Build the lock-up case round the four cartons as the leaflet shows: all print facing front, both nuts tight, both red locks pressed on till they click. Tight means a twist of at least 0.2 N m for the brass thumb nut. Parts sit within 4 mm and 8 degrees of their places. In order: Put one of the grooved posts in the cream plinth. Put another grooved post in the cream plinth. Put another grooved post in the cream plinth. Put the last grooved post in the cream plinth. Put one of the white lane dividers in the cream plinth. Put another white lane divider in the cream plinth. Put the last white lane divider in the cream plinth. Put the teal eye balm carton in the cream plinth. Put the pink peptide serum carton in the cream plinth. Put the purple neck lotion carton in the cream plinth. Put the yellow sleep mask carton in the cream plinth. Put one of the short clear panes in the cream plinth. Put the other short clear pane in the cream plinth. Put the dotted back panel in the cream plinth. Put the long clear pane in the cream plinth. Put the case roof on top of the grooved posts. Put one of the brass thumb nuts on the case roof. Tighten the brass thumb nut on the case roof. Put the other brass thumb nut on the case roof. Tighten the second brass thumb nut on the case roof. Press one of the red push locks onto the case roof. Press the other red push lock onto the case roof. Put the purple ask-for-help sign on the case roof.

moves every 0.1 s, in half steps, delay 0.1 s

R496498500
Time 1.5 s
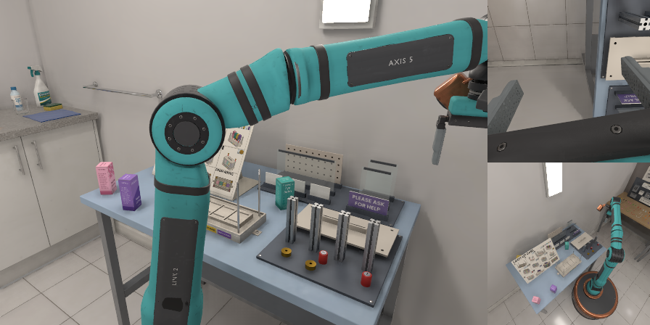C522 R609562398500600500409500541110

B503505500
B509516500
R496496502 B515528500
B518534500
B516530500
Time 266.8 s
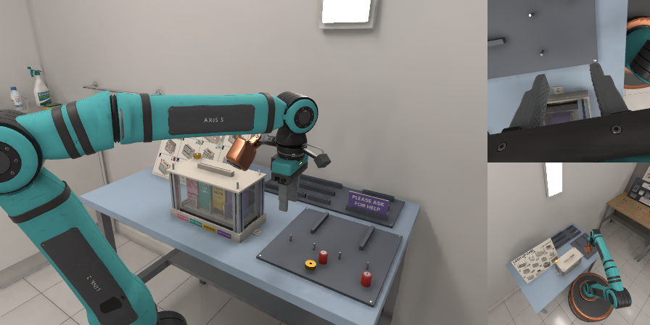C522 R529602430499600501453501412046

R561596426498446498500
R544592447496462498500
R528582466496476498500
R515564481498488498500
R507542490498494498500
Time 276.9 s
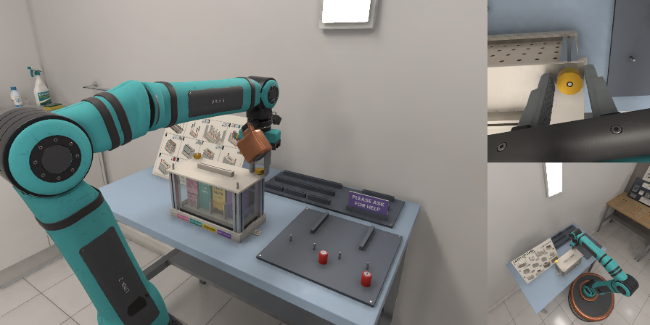C522 R511596474500600500591500458034

R500498496500412500500
R500498496500376500500
R498498498500364500500
R498498498502362500500
R498498498502362500500
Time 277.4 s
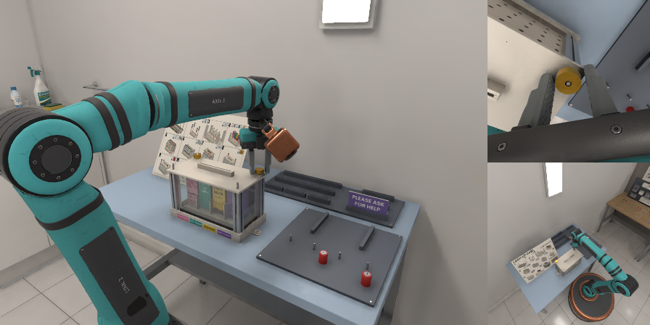C522 R511596474500600500597500525034

R500498498502362500500
R500498498500362498500
R500498498500362498500
R498498498502362498500
R498498498502362500500
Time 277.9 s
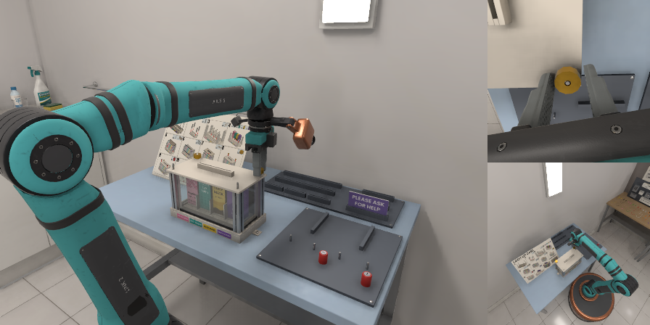C522 R511596474500600500521500598034

R498498498502362500500
R498498498502362500500
R498498498502362500500
R500498498502362500500
R500498498500362500500
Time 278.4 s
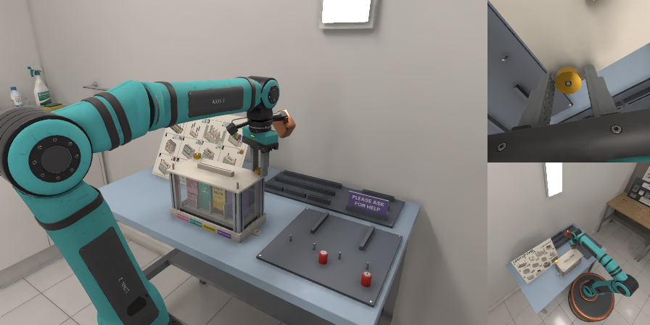C522 R511596474500600500428500570034

R500498498500362500500
R498498498500362500500
R498498498502362500500
R500498500502362500500
R500498500502362500500
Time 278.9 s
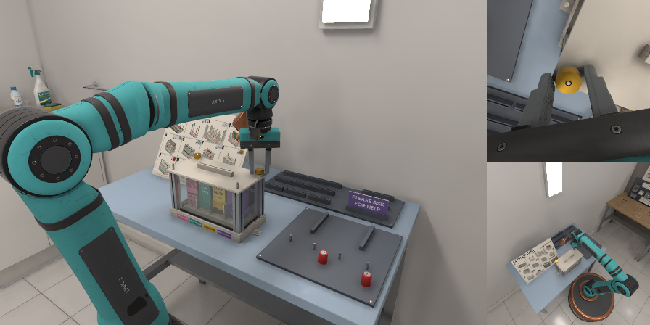C522 R511596474500600500403500477034

R500498500500364500500
R498498498500364500500
R498498498498362500500
R498498498500362500500
R500498498500362500500
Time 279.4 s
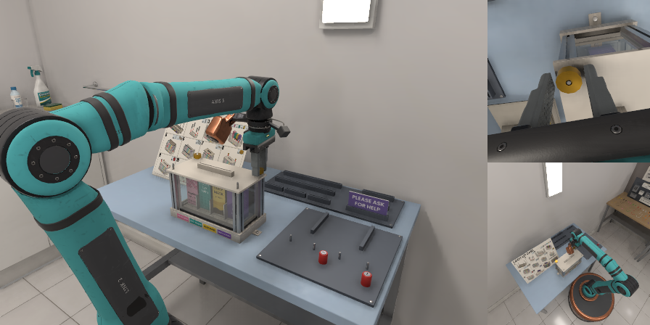C522 R511596474500600501458501409034

R500498498500364500500
R500498498498394500500
R500498498498438500466
hold
R498498498500494500500
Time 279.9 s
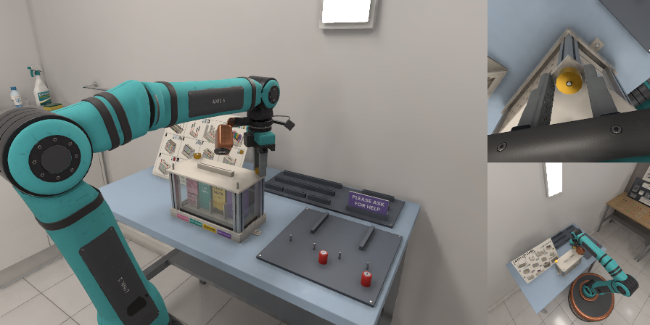C522 R511596474499600500533500406025

hold
R498498498500502500500
R498498498500532500500
R498498498500576500500
R498498500500614500500
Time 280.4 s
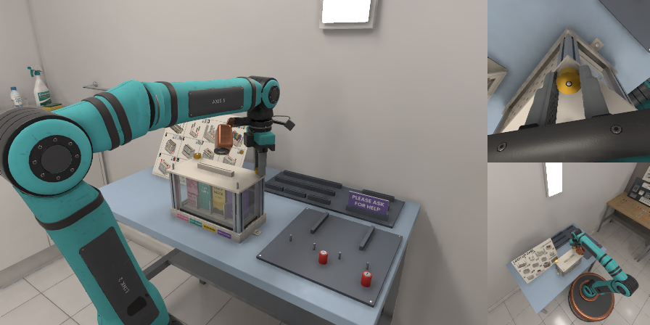C522 R511596474500600500526500403024

R498498500500632500500
R498498500500636500500
R498498500500638500500
R498498500500638500500
R498498500500638500500
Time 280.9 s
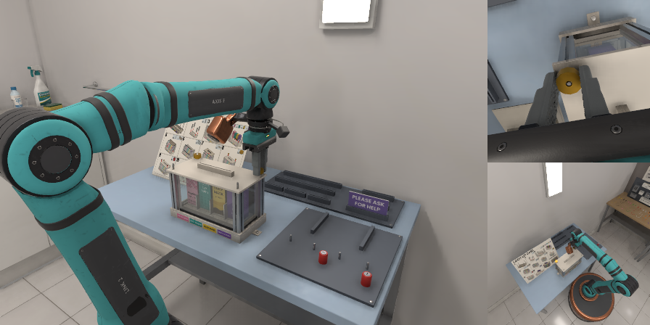C522 R511596473500600500436500423024

R498498500500638500500
R498498500500638500500
R498498500502638500500
R500498500502638500500
R500498500500638500500
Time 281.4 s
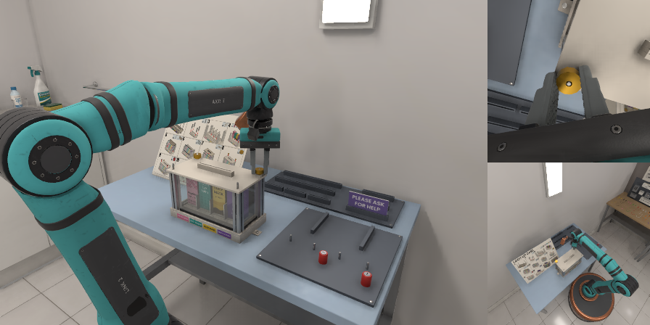C522 R511596473500600500403500523024

R500498500500638500500
R500498500500638500500
R500498500500638500500
R500498500500638500500
R500498500500638500500
